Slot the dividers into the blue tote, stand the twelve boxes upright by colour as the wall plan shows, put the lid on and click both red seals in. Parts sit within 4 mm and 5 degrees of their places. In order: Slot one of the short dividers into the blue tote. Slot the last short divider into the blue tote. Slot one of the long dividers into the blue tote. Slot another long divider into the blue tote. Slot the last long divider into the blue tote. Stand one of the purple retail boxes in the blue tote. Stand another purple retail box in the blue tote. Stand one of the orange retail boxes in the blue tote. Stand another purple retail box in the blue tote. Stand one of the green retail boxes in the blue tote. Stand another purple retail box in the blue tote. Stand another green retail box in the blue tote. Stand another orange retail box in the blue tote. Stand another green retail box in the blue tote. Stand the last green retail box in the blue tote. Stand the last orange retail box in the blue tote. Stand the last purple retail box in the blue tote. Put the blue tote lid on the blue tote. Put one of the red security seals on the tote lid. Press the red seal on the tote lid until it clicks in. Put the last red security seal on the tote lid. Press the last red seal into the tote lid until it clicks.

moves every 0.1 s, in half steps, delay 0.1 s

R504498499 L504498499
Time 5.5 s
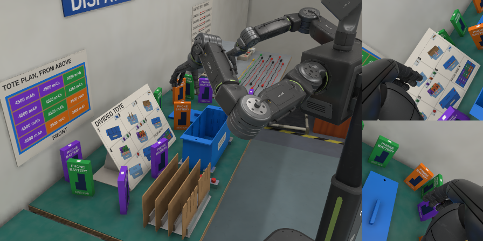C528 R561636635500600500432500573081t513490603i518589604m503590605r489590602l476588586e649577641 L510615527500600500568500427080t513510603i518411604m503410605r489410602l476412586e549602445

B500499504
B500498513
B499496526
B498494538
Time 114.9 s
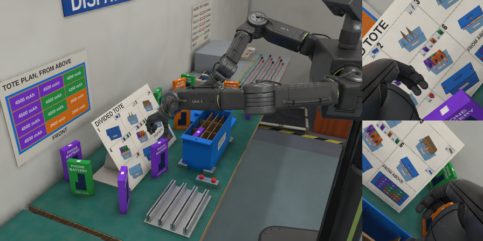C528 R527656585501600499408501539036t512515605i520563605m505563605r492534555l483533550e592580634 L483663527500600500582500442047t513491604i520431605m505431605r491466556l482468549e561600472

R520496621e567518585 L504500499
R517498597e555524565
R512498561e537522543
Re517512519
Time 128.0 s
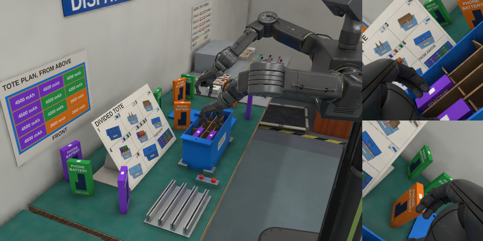C528 R531655608500600499410500545036t512515605i520563605m505563605r492534556l483533550e605583644 L533660544499600503589502455036t512485605i520437605m506436606r492467555l482467550e558583463

B517542445
B520548436
B523553429
B525557423
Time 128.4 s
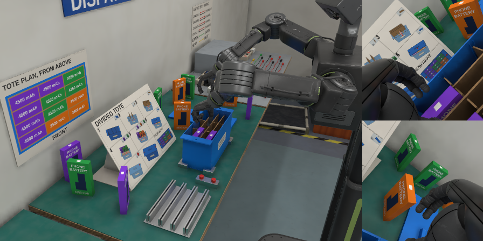C528 R534655612500600500420500560036t512515605i520563605m505563605r492534556l483533550e614583635 L524660549500600503580502440036t512485605i520437605m506436606r492467555l482467550e535583465

B526560420
B527561418
B527561418
B526560420
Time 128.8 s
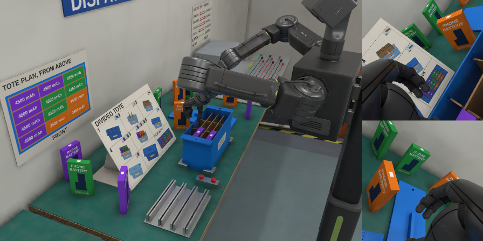C528 R540655617500600500436500577036t512515605i520563605m505563605r492534556l483533550e623583621 L515660558501600503564502423036t512485605i520437605m506436606r492467555l482467550e507583474

B524557424
B523553430
B520547437
B517541445
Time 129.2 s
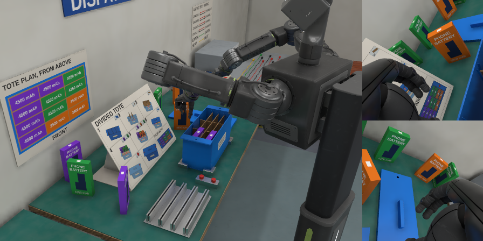C528 R545655621500600500453500588036t512515605i520563605m505563605r492534556l483533550e628583607 L509660567501600503547502412036t512485605i520437605m506436606r492467555l482467550e484583487

B513534455
B510526466
B506516478
B503507490
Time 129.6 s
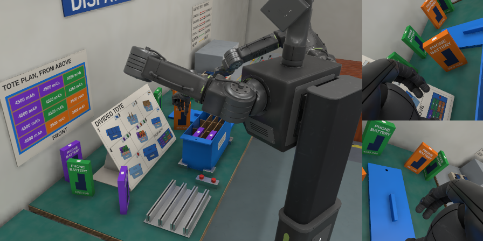C528 R549655622500600500463500593036t512515605i520563605m505563605r492534556l483533550e630583600 L507660573502600503537502407036t512485605i520437605m506436606r492467555l482467550e473583496

hold
hold
hold
hold
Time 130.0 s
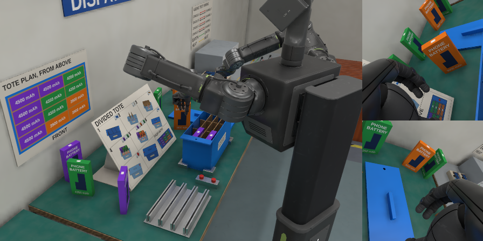C528 R550655622500600500463500593036t512515605i520563605m505563605r492534556l483533550e630583600 L508660573501600503537502407036t512485605i520437605m506436606r492467555l482467550e473583496

hold
R479502497500504500500t500496500i500505500m500505500 L486486483
R456506498500510500500t500495500i500506500m500506500 L472470468
R425512497500518500500 L451450448498500500500
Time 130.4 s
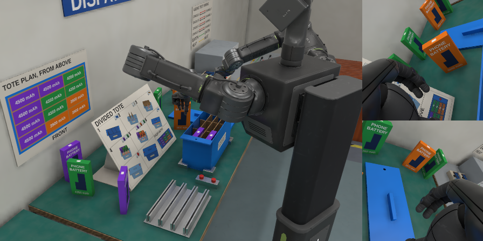C528 R547655622500600499465500594042t512512605i520567605m505567605r492534556l483533550e626583600 L506658571501600503537502407036t512485605i520437605m506436606r492467555l482467550e472582493

R400518495500524500500 L435438433e477460405
R379520494502526500500 L426428423498500500500e474472383
R369524494502528500500 L421424420498500500500e475486370
R369524494502530500500 L423424420497500503500
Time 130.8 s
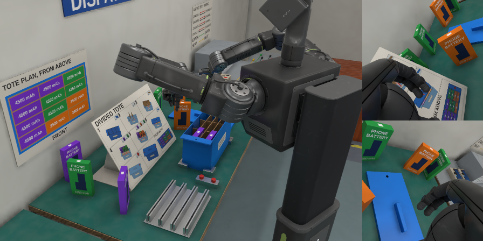C528 R529659622501600499478501598046t512510605i520569605m505569605r492534556l483533550e606587598 L494648560501600502537502407036t512485605i520437605m506436606r492467555l482467550e468577475

R373522495502530501500 L426426421
R392520495502526501500 L439436432
R415516496502520501500 L452448446
R448510496 L471468466
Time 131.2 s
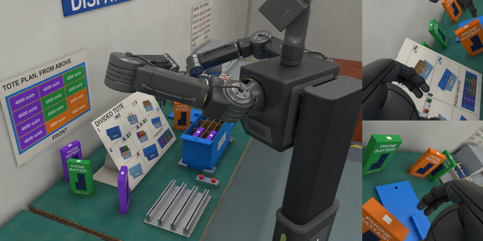C528 R510662622501600499493501600046t512510605i520569605m505569605r492534556l483533550e584595590 L483637549500600501537501407036t512485605i520437605m506436606r492467555l482467550e467578457

L488482482
R494500501 L499492494498500500500
hold
hold
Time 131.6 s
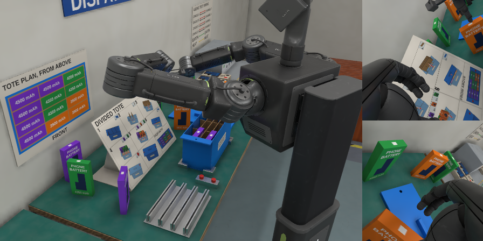C528 R506663622501600500495500600046t512510605i520569605m505569605r492534556l483533550e580596587 L481635547500600501537501407036t512485605i520437605m506436606r492467555l482467550e467578453

hold
hold
hold
R506498499 L504498501
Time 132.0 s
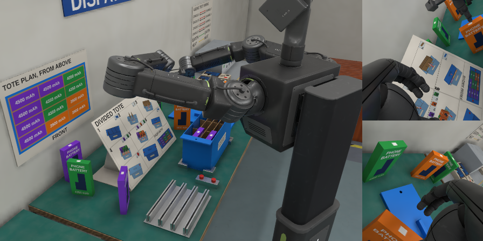C528 R506663622501600500495500600046t512510605i520569605m505569605r492534556l483533550e580597587 L481635547500600500537500407036t512485605i520437605m506436606r492467555l482467550e467578453

hold
hold
hold
hold
R504528501500502502500t500506500i500495500m500495500e490514494
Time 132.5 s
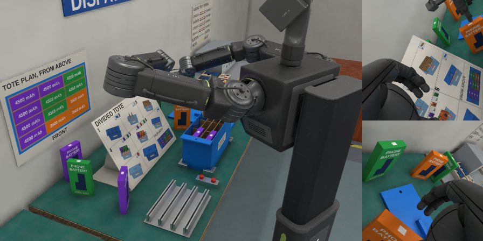C528 R507663622501600500495500600046t512510605i520569605m505569605r492534556l483533550e580596587 L481635547500600500537500407036t512485605i520437605m506436606r492467555l482467550e467578454

R504556501
R504572501t500506500i500495500m500495500
R504564499t500505500i500495500m500495500
R504544499t500504500i500495500m500495500
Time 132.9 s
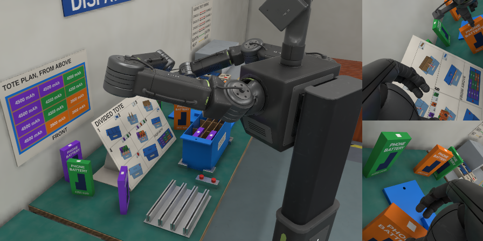C528 R507673622500600500496500600034t513517605i520563605m505563605r492534556l483533550e579602586 L481635547500600500537500407036t512485605i520437605m506436606r492467555l482467550e467578454

Rt500504500i500495500m500495500
Rt500505500i500495500m500495500
Rt500505500i500495500m500495500
Rt500505500i500495500m500495500
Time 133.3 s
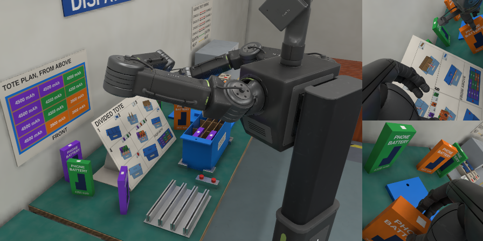C528 R507675622500600500496500600022t513522605i520557605m505557605r492534556l483533550e578603586 L481635547500600500537500407036t512485605i520437605m506436606r492467555l482467550e467578454

Rt500505500i500495500m500495500
Rt500501500i500499500m500499500
Rt501509497i499497498m500497498r500500499
Rt501516495i499493498m500494497r500500497l500500498
Rt502521493i499490497m500491496
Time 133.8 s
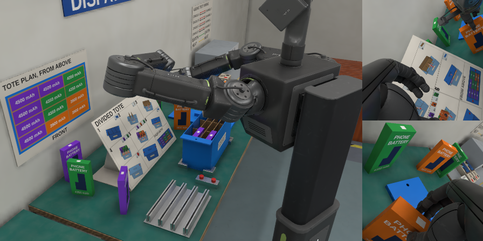C528 R507676622500600500496500600018t513524605i520555605m505555605r492534555l483533550e578604586 L481635547500600500537500407036t512485605i520437605m506436606r492467555l482467550e467578454

Rt502519493
Ri498490497m499490496r500500498l501500498
Rr500500498
Rr500500498l500500498
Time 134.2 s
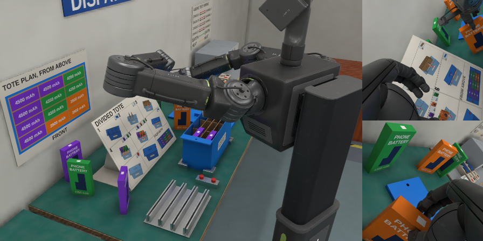C528 R507676622500600500496500600017t513525604i520554605m505554605r492534552l483533547e578604586 L481635547500600500537500407036t512485605i520437605m506436606r492467555l482467550e467578454

Rl501499499
hold
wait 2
Rt501519494
hold
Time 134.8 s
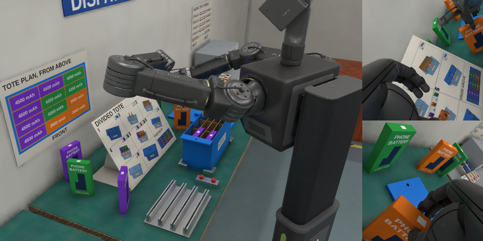C528 R507676622500600500496500600017t513525604i519554605m505554605r492534551l483532546e578604586 L481635547500600500537500407036t512485605i520437605m506436606r492467555l482467550e467578454

hold
hold
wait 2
R504484499
R504466499
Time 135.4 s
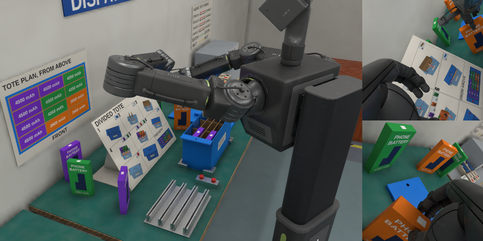C528 R507676622500600500496500600017t512525604i519554605m505554605r492534551l483532546e578603586 L481635547500600500537500407036t512485605i520437605m506436606r492467555l482467550e467578454

R504442499
R506424499500498500500
R511410493498492500500e522442515
R519402485498484500500e536428520
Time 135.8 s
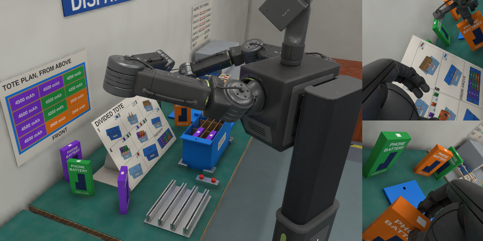C528 R507667622500600501496499600017t512525604i519554605m505554605r492534551l483532546e581597588 L481635547500600500537500407036t512485605i520437605m506436606r492467555l482467550e467578454

R533402474500472500500
R545406463500462500500
R553410456500454500500
R555410454500450498500
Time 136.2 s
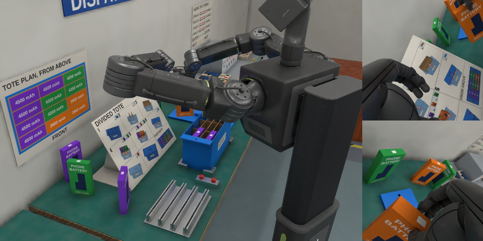C528 R511651618499600501480499598017t512525604i519554605m505554605r492534551l483532546e592584593 L481635547500600500537500407036t512485605i520437605m506436606r492467555l482467550e467578454

R557412454498448499500
R554414452498448499500
R556420452498450499500e593456511
R560430449500450500500e590462505
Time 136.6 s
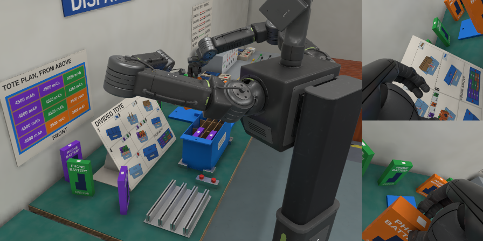C528 R520637610500600500453499588017t512525604i519554605m505554605r492534551l483532546e608576596 L481635547500600500537500407036t512485605i520437605m506436606r492467555l482467550e467578453

R565446445500450500500
R568464441498450500500
R572484438498450499500
R575502435498450499500
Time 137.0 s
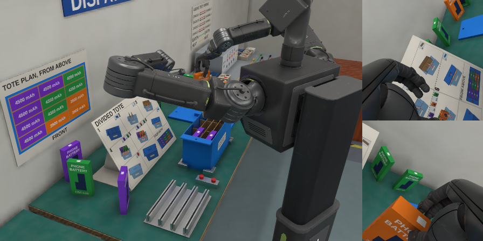C528 R530629601499600501431499572017t512525604i519554605m505554605r492534551l483532546e623573597 L481635547500600500537500407036t512485605i520437605m506436606r492467555l482467550e467578453

R577514434500450498500e587516502
R575520435498452499500e584518499
R566520441498458499500
R552518453498466500500
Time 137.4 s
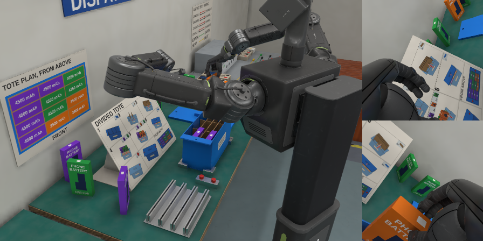C528 R542631591500600501414499551017t512525604i519554605m505554605r492534551l483532546e637575597 L481635547500600500537500407036t512485605i520437605m506436606r492467555l482467550e467578454

R534512469
hold
hold
R503500497500498498500
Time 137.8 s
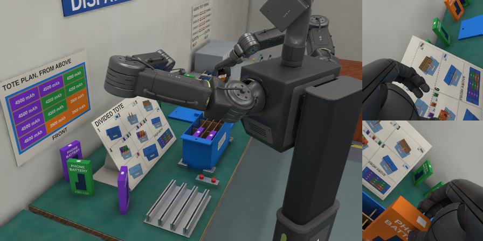C528 R547633587499600500409499540017t512525604i519554605m505554605r492534551l483532546e642577597 L481635547500600500537500407036t512485605i520437605m506436606r492467555l482467550e467578454

hold
hold
hold
R501514496
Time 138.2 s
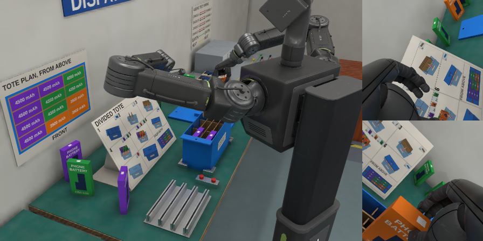C528 R547633586500600500408500540017t512525604i519554605m505554605r492534551l483532546e642577597 L481635547500600500537500407036t512485605i520437605m506436606r492467555l482467550e467578454

R501528496500500502500
R501538494500498502500
R501538496
R503536495
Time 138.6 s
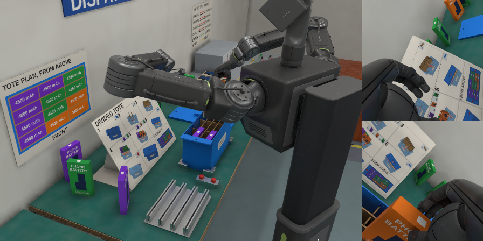C528 R547637586500600500408500539017t512525604i519554605m505554605r492534551l483532546e641580598 L481635547500600500537500407036t512485605i520437605m506436606r492467555l482467550e467578454

R503534497
R503524497
hold
hold
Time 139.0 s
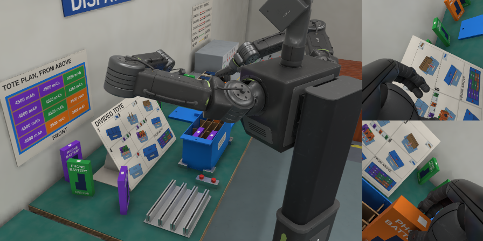C528 R547642586499600500408499539016t512525604i519554605m505554605r492534551l483532546e640582598 L481635547500600500537500407036t512485605i520437605m506436606r492467555l482467550e467578454

hold
R502488500e500488498
R502468500e505478495
R501452498
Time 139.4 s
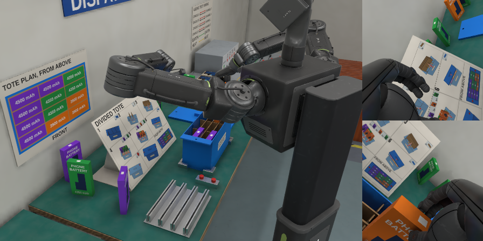C528 R547641586499600500408499539017t512525604i519554605m505554605r492534551l483532546e641581598 L481635547500600500537500407036t512485605i520437605m506436606r492467555l482467550e467578454

R501446498
R503460497
R501478498
hold
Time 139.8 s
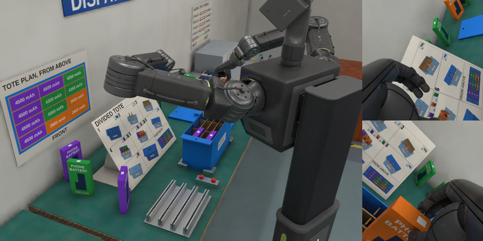C528 R547634586499600500408499539017t512525604i519554605m505554605r492534551l483532546e642578597 L481635547500600500537500407036t512485605i520437605m506436606r492467555l482467550e467578454

hold
hold
hold
R501512498
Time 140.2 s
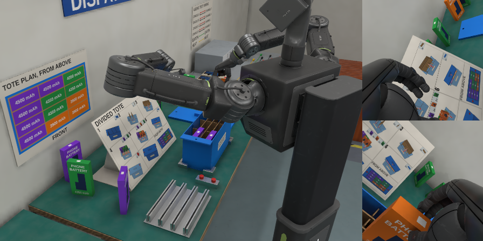C528 R547634586499600500408499539017t512525604i519554605m505554605r492534551l483532546e641577597 L481635547500600500537500407036t512485605i520437605m506436606r492467555l482467550e467578454

R501526498500502500500
R500536498
R500538498
R501536498500502502500
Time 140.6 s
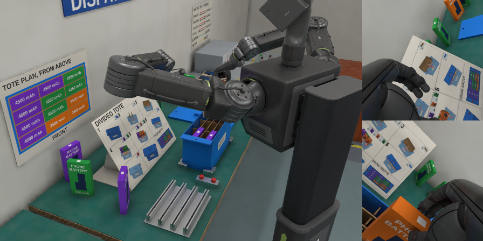C528 R547638586500600500408500540017t512525604i519554605m505554605r492534551l483532546e640580598 L481635547500600500537500407036t512485605i520437605m506436606r492467555l482467550e467578454

R501532498
R503522497
hold
hold
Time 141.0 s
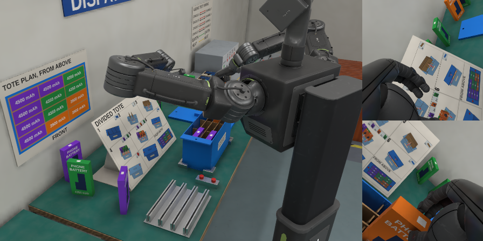C528 R547643585499600500408499540017t512525604i519554605m505554605r492534551l483532546e640582598 L481635547500600500537500407036t512485605i520437605m506436606r492467555l482467550e467578454

R502498500
hold
hold
hold
R502522500e492504502
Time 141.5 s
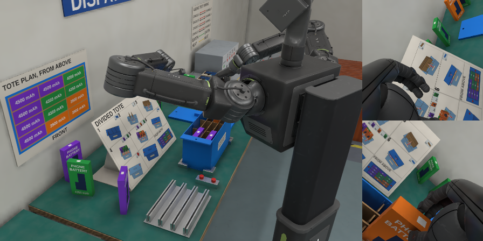C528 R547643586499600500408499540017t512525604i519554605m505554605r492534551l483532546e640582598 L481635547500600500537500407036t512485605i520437605m506436606r492467555l482467550e467578454

R502548500
R502580500
R502600500
R502612500
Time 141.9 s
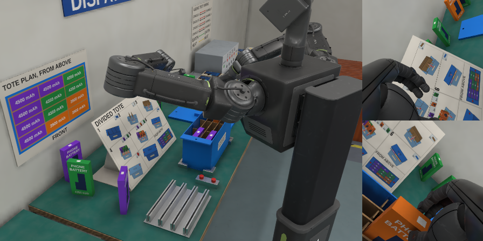C528 R547653586499600500409499540017t512525604i519554605m505554605r492534551l483532546e638587600 L481635547500600500537500407036t512485605i520437605m506436606r492467555l482467550e467578454

R501610498e476564510
R501594498e479554507
R501572498
R501544498
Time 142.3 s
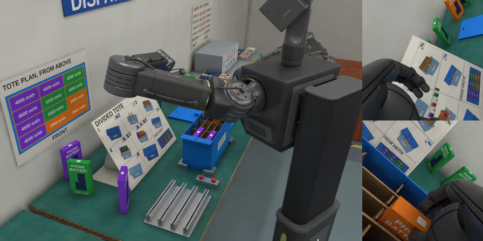C528 R547670586499600500408499540017t512525604i519554605m505554605r492534551l483532546e634597601 L481635547500600500537500407036t512485605i520437605m506436606r492467555l482467550e467578454

hold
hold
R502500500
hold
hold
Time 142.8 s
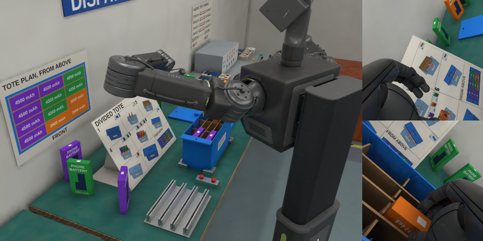C528 R547673586499600500408499540017t512525604i519554605m505554605r492534551l483532546e634599601 L481635547500600500537500407036t512485605i520437605m506436606r492467555l482467550e467578454

hold
R502500500t501515496i499493498m500493497l499500500
Rt500505499i500498499m500497499l499500500
Rt500499500i500501500m500501500l501500500
R501498498t500499500i500501500l501500500
R501494498t500499500i500502500m500502500
R501490498t500498500i500502500m500502500
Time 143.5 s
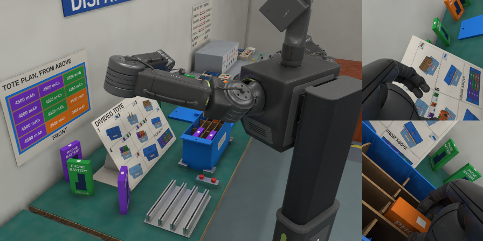C528 R547673586499600500408499540021t512522605i519556605m505556605r492534551l483532546e634599601 L481635547500600500537500407036t512485605i520437605m506436606r492467555l482467550e467578454

R501482498t500494500i500506500m500505500r500500501l500500501
R502474500t501489500i500511500m500510500r500500502l500500502
R502462500t501489500i500511500m500511500r500499502l500500502
R504452501r500500502l500501502
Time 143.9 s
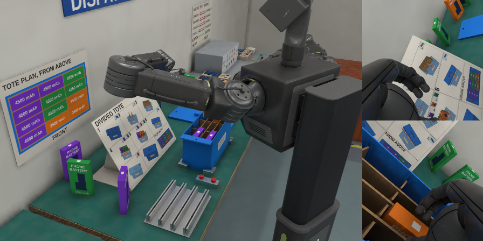C528 R547669586499600500408499540040t512513605i519566605m505565605r492534552l483532547e635597601 L481635547500600500537500407036t512485605i520437605m506436606r492467555l482467550e467578454

R513448513l500501502
R524448533500498498500r499500502e539462491
R546464563500496498500l500500501e564466485
R562480588500494498500r500500502l500500501e579476479
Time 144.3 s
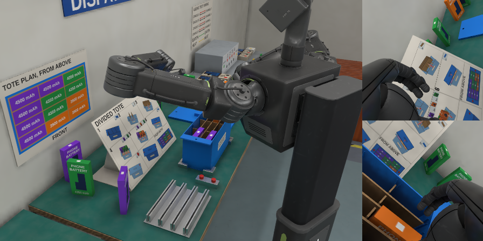C528 R550661591499600500408499539047t512510605i519569605m505569605r492533554l482533549e641591600 L481635547500600500537500407036t512485605i520437605m506436606r492467555l482467550e467578454

R574494604500494500500e589498475
R578500611e580510473
R580502613500496500500e572516473 Le501494506
R581504614502494500500e562522475
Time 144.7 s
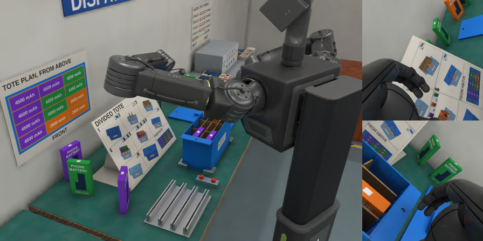C528 R562661608499600500407500537047t512510605i519569605m505569605r492534556l482533550e655592595 L481635547500600500537500407036t512485605i520437605m506436606r492467555l482467550e467578454

R581502614502494500500e552520477
R580504613502494500500
R580502613502494500500
R578502613502494500500
